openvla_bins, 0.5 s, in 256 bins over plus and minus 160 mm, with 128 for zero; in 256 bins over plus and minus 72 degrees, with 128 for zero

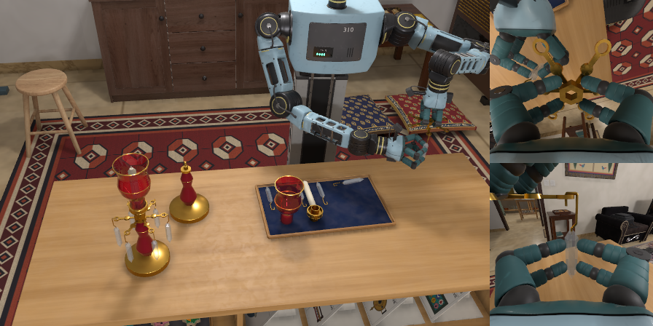R 590 -33 1545, 97 15 -18, -24 60 -76, 12, tips 19 -14 108, 19 14 108, -19 14 108, -19 -14 108. L 592 -124 1563, 0 78 63, 23 -61 76, 22, tips 19 19 109, 19 -19 109, -19 -19 109, -19 19 109. Base. Camera 1118, 1 -78 -62

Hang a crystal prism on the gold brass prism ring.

128 129 129 127 128 127 33 128 125 129 128 132 129 128 132 129 128 124 129 128 128 128 128 128 128 15 128 128 128 128 128 128 128 128 128 128 128 128 128 128 128
